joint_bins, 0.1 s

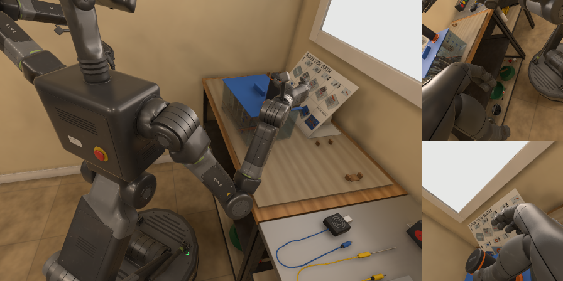R joints 12 29 36 133 39 -65 86, 456 -410 352, 86 51 -6, 51 -86 3, 81, tips 15 -2 124, 21 95 126, 4 95 125, -13 95 121, -28 95 107. L joints 6 124 -12 110 -20 73 84, 298 355 268, 0 0 -100, 9 100 0, 68, tips 15 -5 124, 24 -88 125, 6 -89 126, -10 -40 66, -22 -39 60. Torso joints 283. Base. Camera -343 -504 719, 68 33 -66, 47 -88 4

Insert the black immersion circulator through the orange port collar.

done
